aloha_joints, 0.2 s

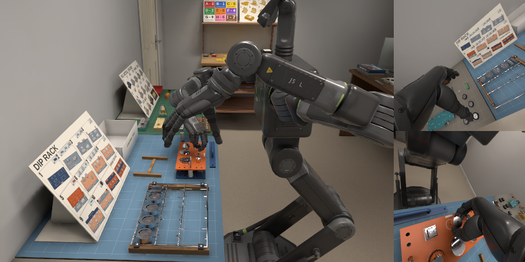R joints 74 33 -86 107 107 -71 -66, 310 -31 89, 0 0 -100, -70 72 0, 23, tips 16 27 125, 24 65 126, 7 65 125, -10 43 57, -22 41 51. L joints 64 113 -35 116 106 -74 12, 304 473 370, 0 0 -100, -100 0 0, 96, tips 15 12 123, 21 -106 124, 4 -106 125, -13 -107 122, -28 -104 102. Torso joints 302. Base. Camera 274 1121 687, 3 -91 -42, -100 -4 0
[1.120, 1.977, -0.607, 2.024, 1.851, -1.297, 0.211, 1.00, 0.015, 0.012, 0.123, 0.021, -0.106, 0.124, 0.004, -0.106, 0.125, -0.013, -0.107, 0.122, -0.028, -0.104, 0.102, 1.294, 0.572, -1.504, 1.874, 1.873, -1.243, -1.153, 0.24, 0.016, 0.027, 0.125, 0.024, 0.065, 0.126, 0.007, 0.065, 0.125, -0.010, 0.043, 0.057, -0.022, 0.041, 0.051, 0.302, 0.000, 0.000, 0.000]

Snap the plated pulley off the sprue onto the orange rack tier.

[1.120, 1.977, -0.606, 2.024, 1.851, -1.297, 0.210, 1.00, 0.015, 0.012, 0.123, 0.021, -0.106, 0.124, 0.004, -0.106, 0.125, -0.013, -0.107, 0.122, -0.028, -0.104, 0.102, 1.273, 0.567, -1.516, 1.855, 1.859, -1.250, -1.187, 0.08, 0.017, 0.036, 0.123, 0.022, 0.058, 0.124, 0.007, 0.062, 0.124, -0.010, 0.043, 0.057, -0.022, 0.041, 0.052, 0.302, 0.000, 0.000, 0.000]
